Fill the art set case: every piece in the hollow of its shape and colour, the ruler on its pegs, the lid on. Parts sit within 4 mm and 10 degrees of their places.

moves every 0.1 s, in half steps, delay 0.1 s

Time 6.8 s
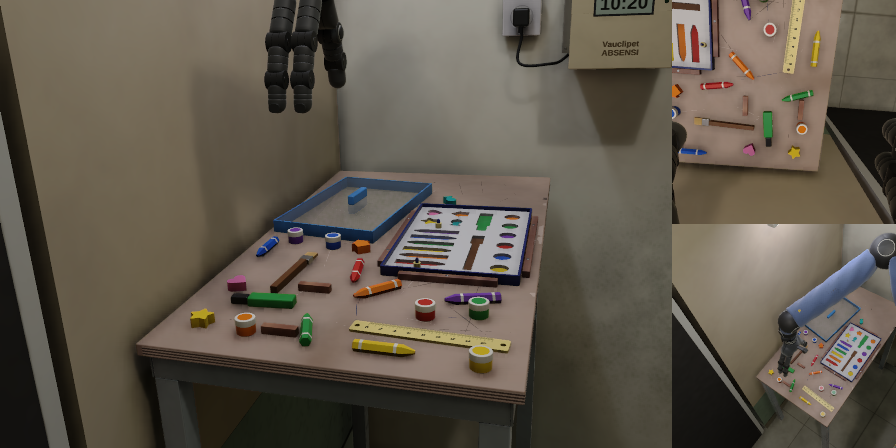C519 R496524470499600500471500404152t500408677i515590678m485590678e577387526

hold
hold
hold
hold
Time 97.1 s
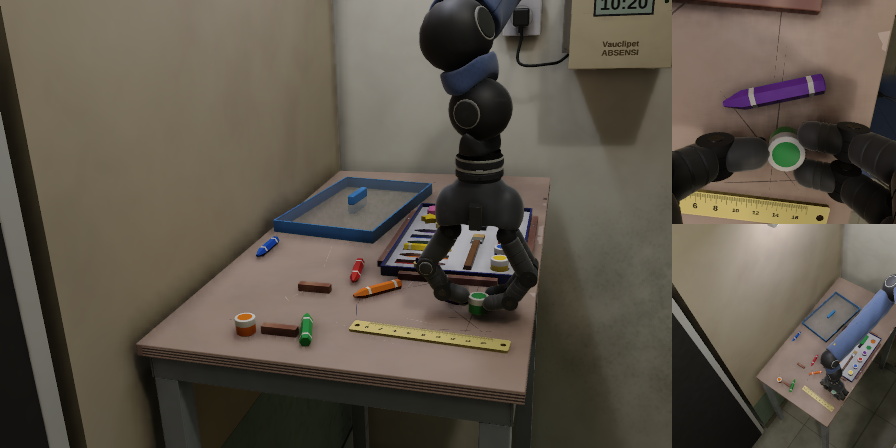C519 R547599471500600500596500471018t500478658i515519660m485518660e594461553

R519456546e555464533
R527454567e578460542
R533468585e595472543
R539484595e605482542
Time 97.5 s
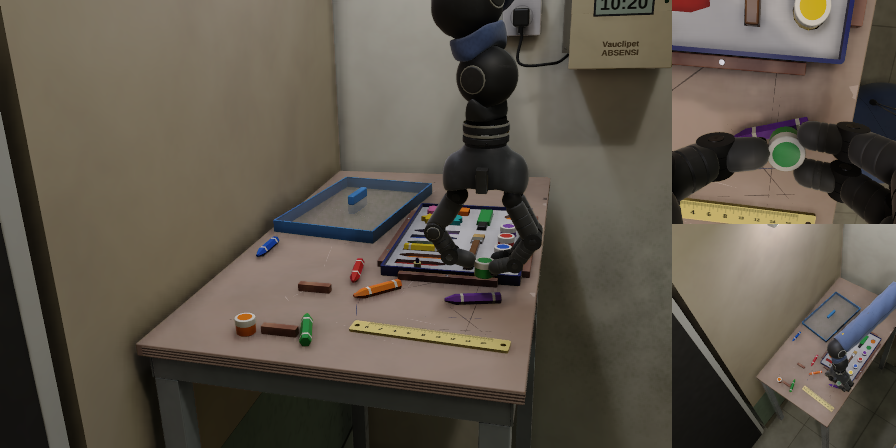C519 R552591486499600500596501471018t500478658i515519660m485518660e611453561

R540494601i500496499m500496499e608488537
R540498601501502498500t500504499e604488532
R539496602e603488527
R539496602m500496498e600492520
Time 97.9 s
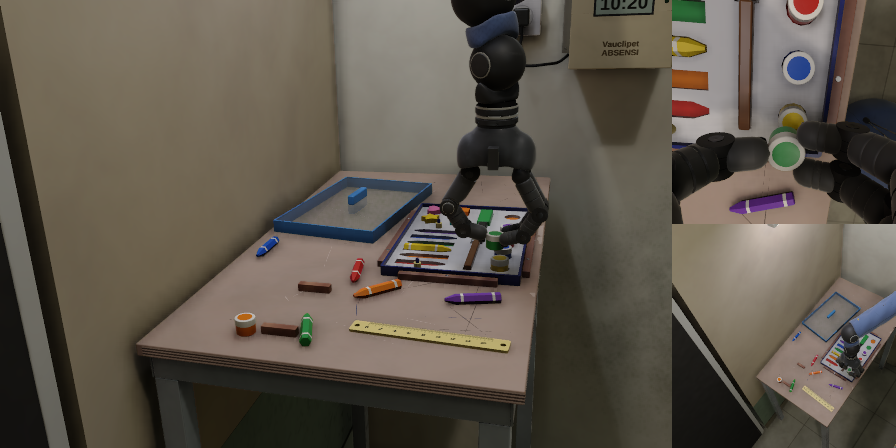C519 R561590509500600500596500470017t500478658i515518660m485518660e634450568

R540498601e599494517
R540498601500502500500e593494511
R540498601e586494507
R538498600e577496504
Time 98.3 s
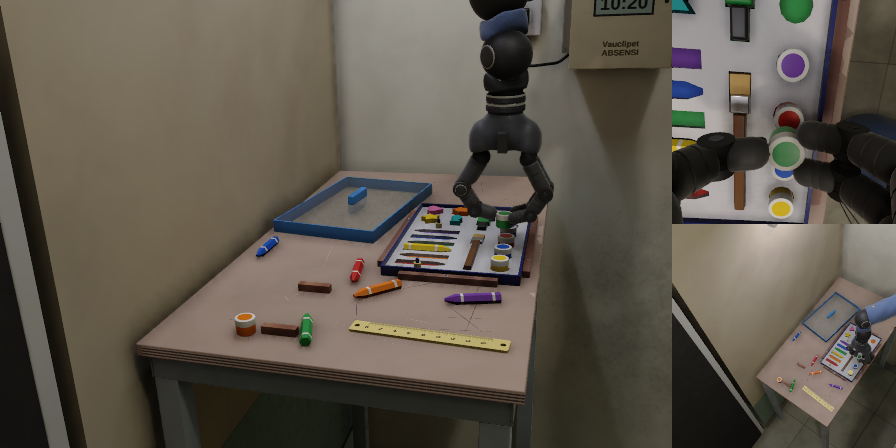C519 R570590532500600499595500470017t500478658i515518660m485518660e655449571

R534510588i500496498e557500502
R529522573
R522524553
R514520534
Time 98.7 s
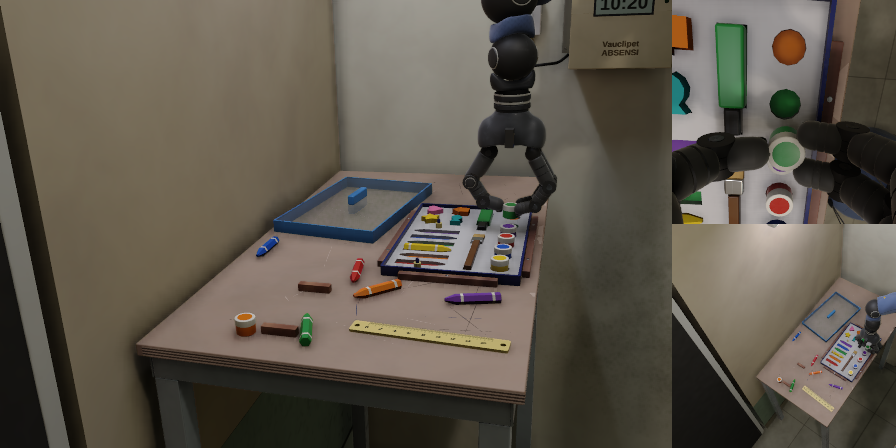C519 R576594548500600499595499470017t500478658i515518660m485518660e663449571

R505512515
R503506502
hold
R502498497
